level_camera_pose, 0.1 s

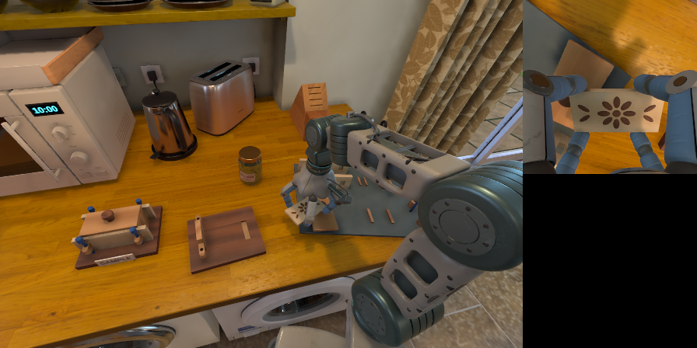R 139 536 400, 0 100 0, -98 0 20, 85, tips 0 -51 157, 52 0 157, 0 53 157, -54 0 157. Base. Head 21 45. Camera 624, 0 71 71, 100 0 0
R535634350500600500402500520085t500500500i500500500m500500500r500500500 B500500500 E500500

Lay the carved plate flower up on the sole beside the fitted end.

R521635347500600500404500527070t500509499i485500497m500485497r516500497
